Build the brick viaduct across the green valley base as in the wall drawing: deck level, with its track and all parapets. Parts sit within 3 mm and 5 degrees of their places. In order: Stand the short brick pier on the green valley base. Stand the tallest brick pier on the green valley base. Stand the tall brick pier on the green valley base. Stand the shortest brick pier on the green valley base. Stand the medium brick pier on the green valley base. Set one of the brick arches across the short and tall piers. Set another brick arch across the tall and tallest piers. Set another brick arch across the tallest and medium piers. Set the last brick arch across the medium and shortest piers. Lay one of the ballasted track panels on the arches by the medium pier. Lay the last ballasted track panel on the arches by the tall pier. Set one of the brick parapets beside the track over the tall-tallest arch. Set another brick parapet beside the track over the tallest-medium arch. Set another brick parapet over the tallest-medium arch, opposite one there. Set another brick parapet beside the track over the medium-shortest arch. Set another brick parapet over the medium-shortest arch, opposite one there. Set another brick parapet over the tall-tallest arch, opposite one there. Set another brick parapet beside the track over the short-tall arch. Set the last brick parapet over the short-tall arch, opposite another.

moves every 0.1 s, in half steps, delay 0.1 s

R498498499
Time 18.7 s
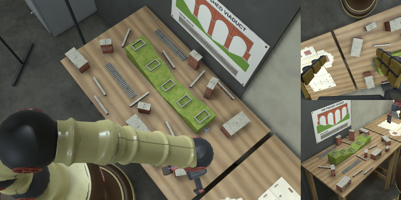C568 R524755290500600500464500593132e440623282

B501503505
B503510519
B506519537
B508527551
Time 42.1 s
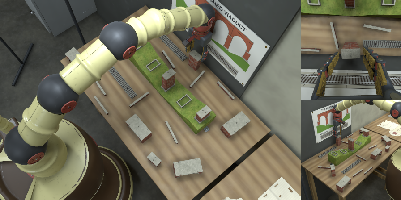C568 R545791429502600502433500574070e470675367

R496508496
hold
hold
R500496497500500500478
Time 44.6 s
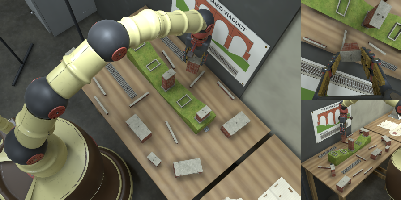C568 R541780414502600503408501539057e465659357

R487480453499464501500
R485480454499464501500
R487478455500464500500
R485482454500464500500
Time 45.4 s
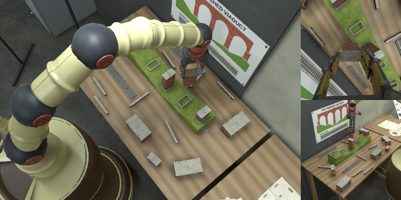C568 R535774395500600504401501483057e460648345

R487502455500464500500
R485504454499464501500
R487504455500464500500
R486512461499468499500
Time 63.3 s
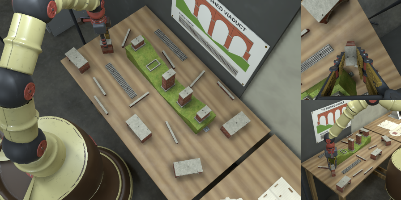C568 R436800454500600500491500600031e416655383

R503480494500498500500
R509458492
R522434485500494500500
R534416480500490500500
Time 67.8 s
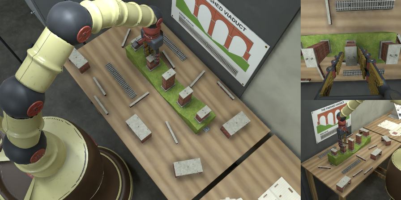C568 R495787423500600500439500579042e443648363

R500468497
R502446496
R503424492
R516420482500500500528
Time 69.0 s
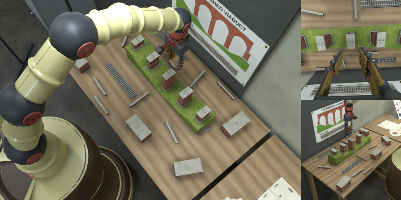C568 R520768403500600501439499580051e450641348

R583496428499502499500
R583496428
R583498428
R581500429
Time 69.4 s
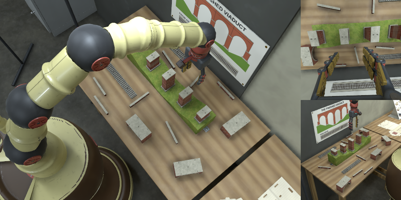C568 R538767388499600501440499580070e460645342

R580504430499502499500
R578514432
R575526434
R572536437
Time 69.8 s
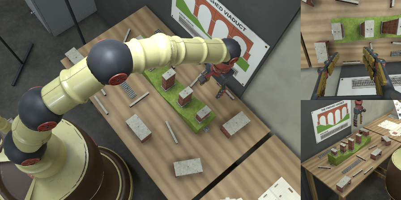C568 R557769372499600500441499581070e470652336

R571544438500502497500
R571550438
R569550440
R562552446
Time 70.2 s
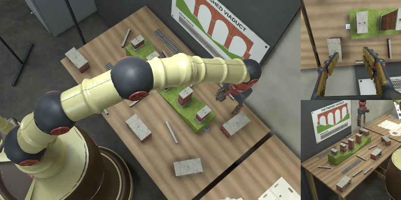C568 R573779359499600501442499581070e483664331

R552556456
R535552471499502496500
R516544485
R504526496
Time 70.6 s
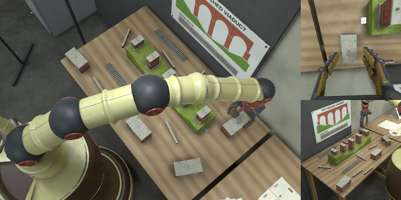C568 R586791349499600500442499581070e492679327

R497508500
hold
hold
hold
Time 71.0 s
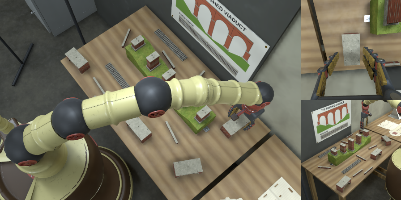C568 R586795348501600500442500582070e493681327

hold
hold
R496496504
hold
hold
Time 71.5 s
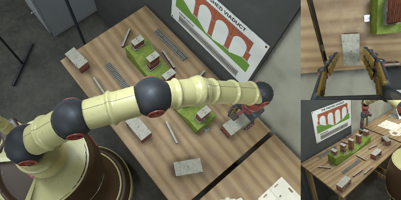C568 R586795349501600500442500582070e493681327

hold
R497510500
R497526500
R496540501
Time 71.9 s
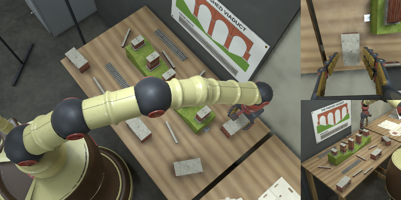C568 R586797349501600500442500582070e493682327

R497540500
R496530501
R494518500
R497504500
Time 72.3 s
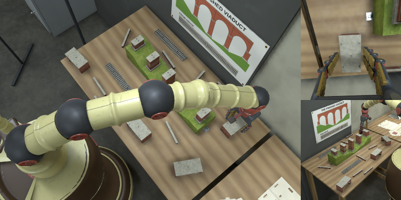C568 R586806349500600500442500582070e495687327

hold
hold
R497496500500500500478
hold
hold
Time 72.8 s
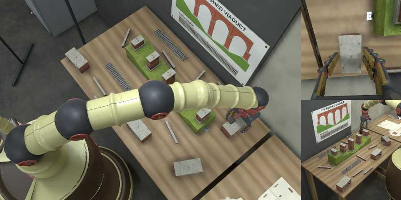C568 R586807349501600500442500582070e495688327

hold
hold
hold
hold
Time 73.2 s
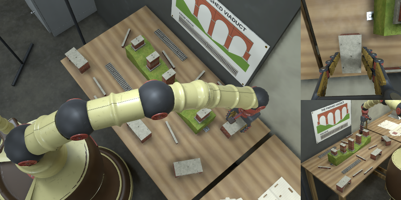C568 R586807349501600500442500582061e495688327

hold
hold
hold
R496494501
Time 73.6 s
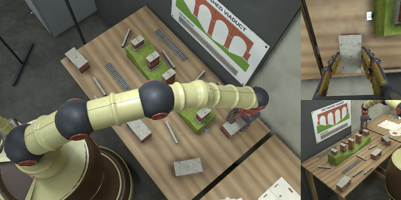C568 R586807349501600500442500582057e495688327

R493478501500502500500
R491458502500506500500
R486428505500510500500
R480410508500516500500
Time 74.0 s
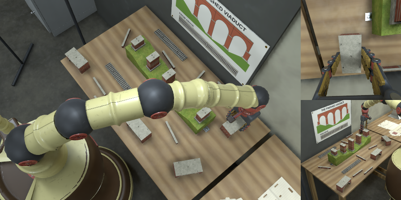C568 R586803349501600500444500583057e494685327

R474396510500522500500
R470394511500524500500
R470396511500526500500
R470402511500528503500
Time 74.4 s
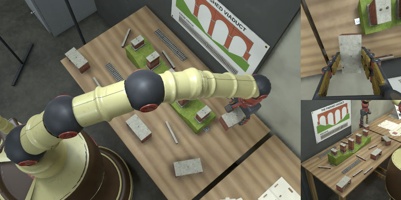C568 R581783351501600500457500590057e487669327

R467420511500530503500
R465440513500530500500
R461462514500532500500
R460478515501534501500
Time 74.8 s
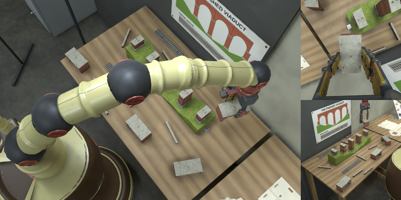C568 R574767353501600500478500597057e479657327

R458492516500536503500
R460496515499536501500
R460496515500536500500
R457494515500536500500
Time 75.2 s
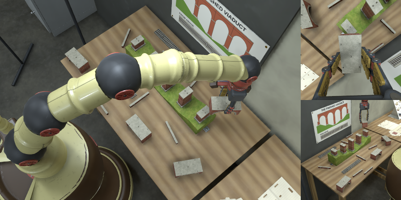C568 R566765356500600500505500600057e473652328

R457494515500536500500
R458494516500536500500
R458494516501536501500
R458496516501536501500
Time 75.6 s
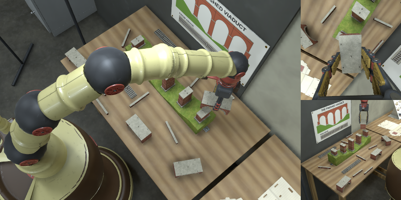C568 R557765360501600500532500595057e468647329

R460496515500536500500
R458494514500536500500
R457494515501534501500
R458496516501534501500
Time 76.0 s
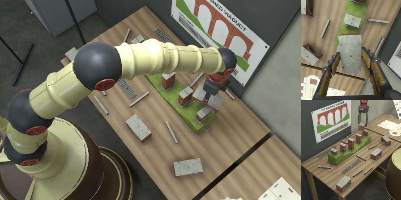C568 R549765363501600500557500582057e463643330

R462500515500532500500
R467502511500530500500
R476506509500522500500
R483508505500512500500
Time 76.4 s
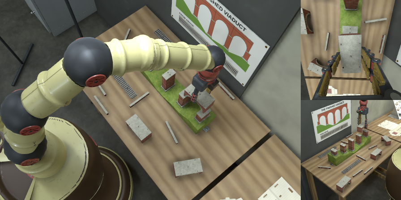C568 R541765366500600500575499566057e458640331

hold
R497498500500502500500
hold
hold
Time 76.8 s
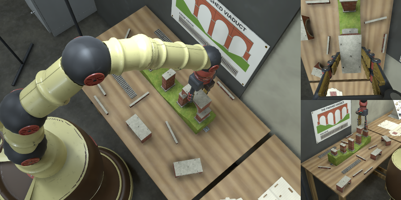C568 R539767367500600500579500562057e458641332

hold
hold
R497494497
hold
hold
R499496499
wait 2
R497502500
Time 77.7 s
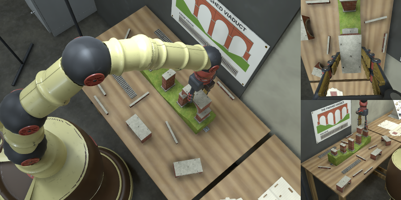C568 R539767367500600500579500561057e458641332

R497508500
R499510499
R499508499
R499508499
